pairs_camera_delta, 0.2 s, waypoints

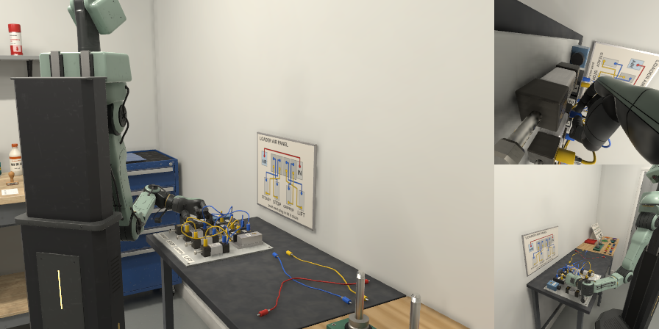R -166 243 1897, 59 55 -59, 78 -20 59, 0, tips 20 44 128, 24 69 132, 8 54 76, -14 52 68. Base. Camera 651, 0 -98 -19

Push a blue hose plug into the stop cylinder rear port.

position x=+0 y=+0 z=+0 thumb thumb_x=+0 thumb_y=-1 thumb_z=+0 middle middle_x=+0 middle_y=+0 middle_z=+1 ring ring_x=+0 ring_y=-1 ring_z=+0 | base forward=+0 left=+0 turn_left=+0.0
